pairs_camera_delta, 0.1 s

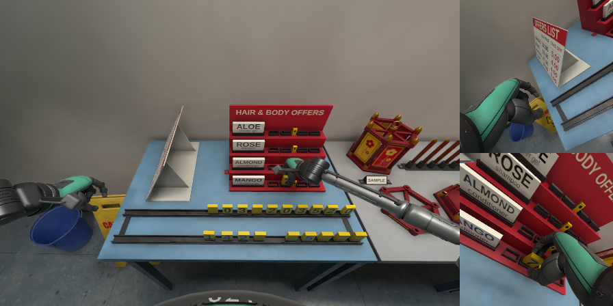R 228 101 742, -1 66 75, 4 -75 66, 28, tips 15 24 124, 24 68 125, 6 66 123, -10 40 65, -21 38 58. L -378 145 530, 0 70 72, 0 72 -70, 5, tips 15 -39 124, 21 -82 125, 6 -37 72, -10 -40 66, -22 -39 60. Base. Head 0 46. Camera 668, 0 -70 -72

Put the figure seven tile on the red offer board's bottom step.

R: position x=+2 y=-12 z=-7 rotation rx=-0.5 ry=-0.1 rz=+0.1 grip=+13 thumb thumb_x=+0 thumb_y=+0 thumb_z=+0 index index_x=+1 index_y=+5 index_z=+1 middle middle_x=+1 middle_y=+21 middle_z=+4 ring ring_x=+0 ring_y=+0 ring_z=+0 little little_x=+0 little_y=+1 little_z=+1 | L: position x=+1 y=-1 z=+2 rotation rx=-0.2 ry=+0.0 rz=+0.0 grip=-1 thumb thumb_x=+0 thumb_y=-1 thumb_z=-1 index index_x=+0 index_y=+0 index_z=+0 middle middle_x=+0 middle_y=+0 middle_z=+0 ring ring_x=+0 ring_y=-1 ring_z=-1 little little_x=+0 little_y=+0 little_z=+0
